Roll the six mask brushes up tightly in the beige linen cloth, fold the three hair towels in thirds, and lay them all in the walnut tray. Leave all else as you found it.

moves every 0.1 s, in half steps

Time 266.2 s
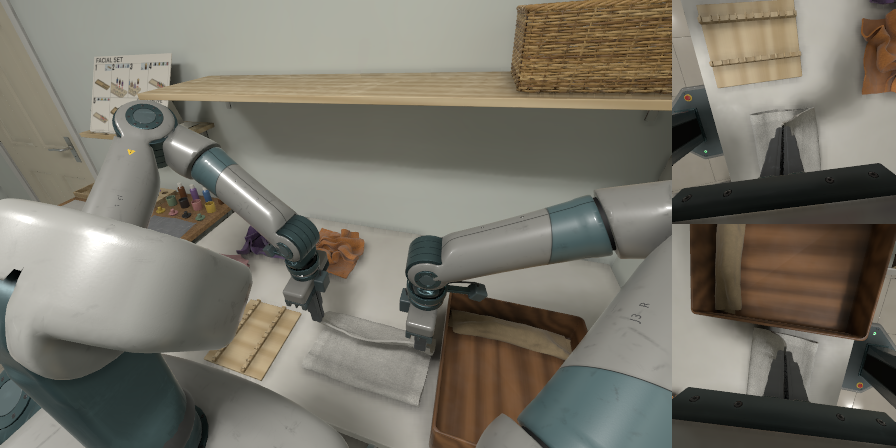C533 R535653358505599513463514408003e597545314 L477653380506599513537486592002e407539397

R473554442494500502500e506544528 L473552442493500503500
R476556449493500503500e513564529 L476558449491500504500
R478560455491500504500e515568528 L478560455491500504500
R483558461491500504500e511564528 L483560461491500504500
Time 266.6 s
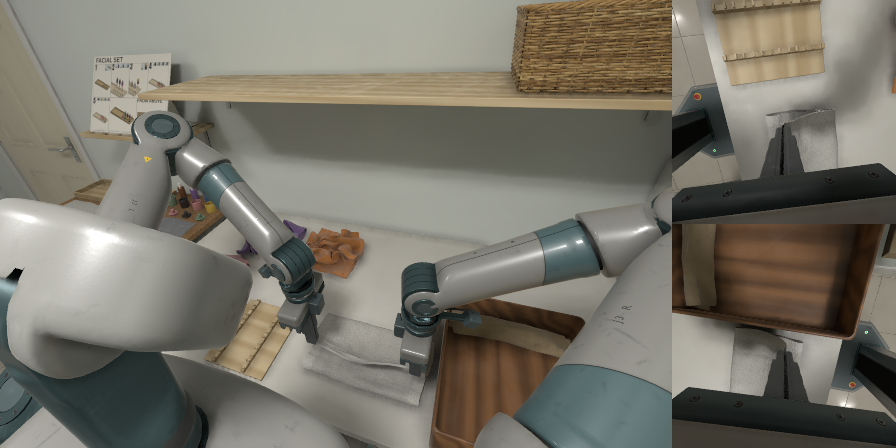C533 R531663349504600509463509408003e598553319 L474663372504600508537491593002e411544400

R486556469491500504500e504552526 L486556469491500504500
R488550475491500504500 L488550475491502504500
R488544481 L490542480
R493528488 L493528488496500501500
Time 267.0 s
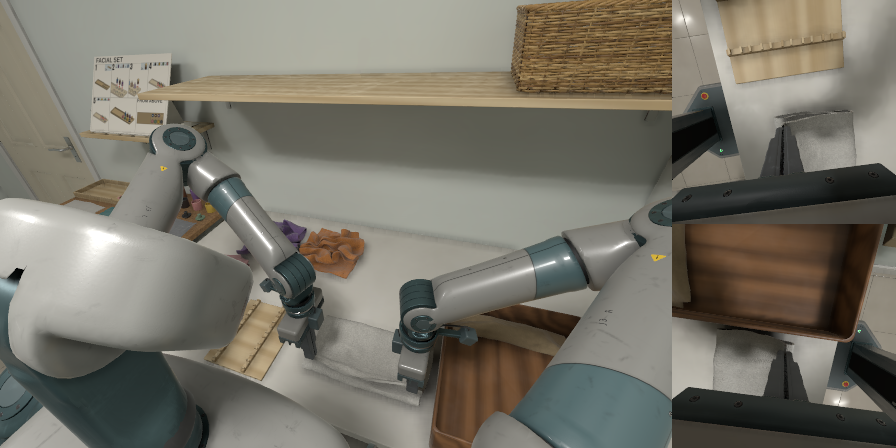C533 R529671346502600504463504407003e599561323 L472671368502600504537496593002e415552403

R495514493498500501500
hold
hold
hold
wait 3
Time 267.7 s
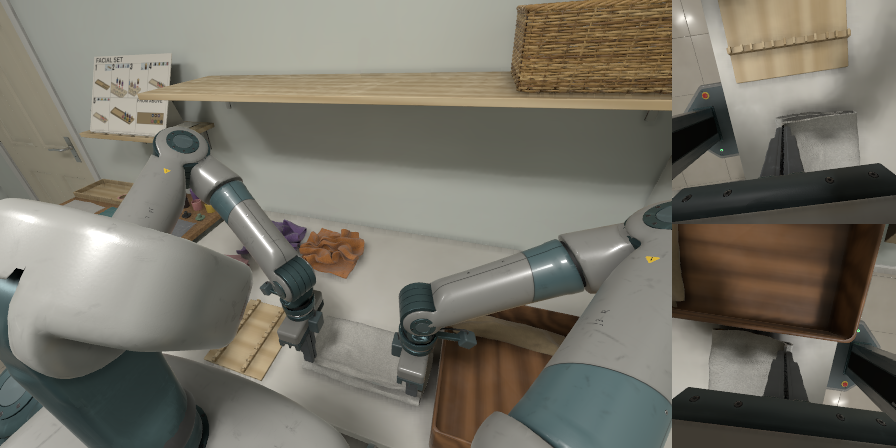C533 R529672345502600503463504407003e599563324 L472672368502600503537496593002e415553404

L500500500
hold
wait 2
R498504494 L496504495
R496508491500500500510 L495508491500500500510
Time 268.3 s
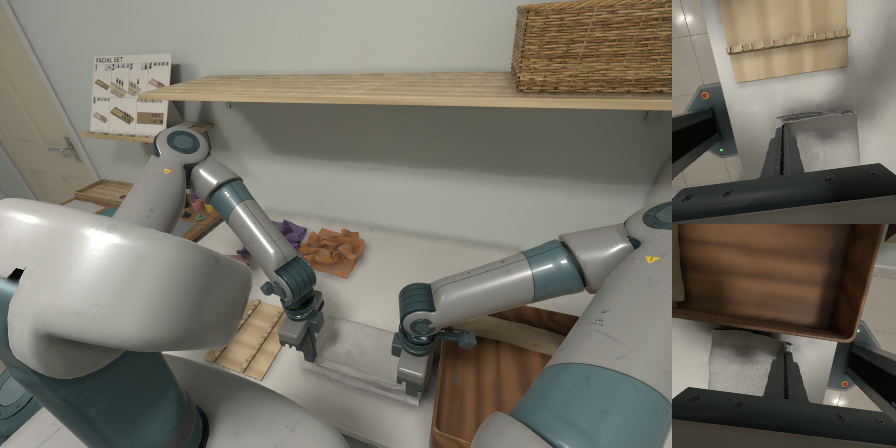C533 R529673345502600503463504407003e599563324 L472673368502600503537496593002e415554404

R496508489500500500506 L495508491500500500507
R495504493500500500511 L497504493500500500505
R496500495 L498500494
R497498497500500500513 L498498494500500500520
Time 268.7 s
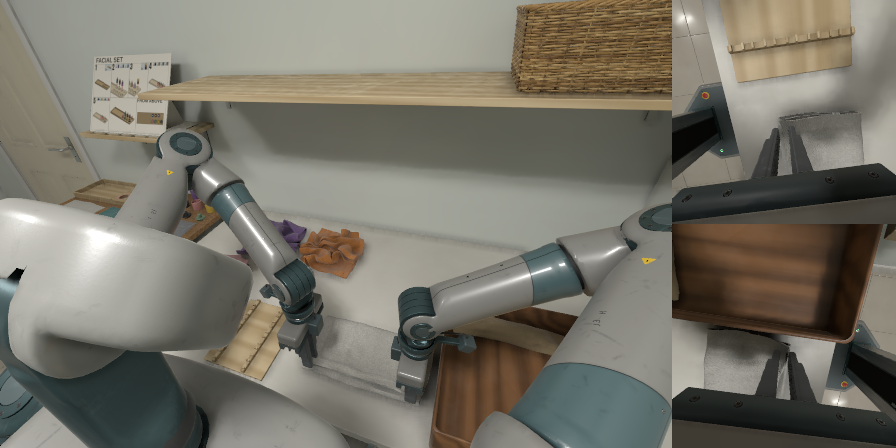C533 R529674344502600503463503407028e599564324 L472674367501600503537496593028e416555404

R500496500502500499500 L497498499502500499500
R502496506502500499513 L501498504502500499513
R504496509504500499500 L503498507504500499500
R504498509504500499514 L504498509504500499514
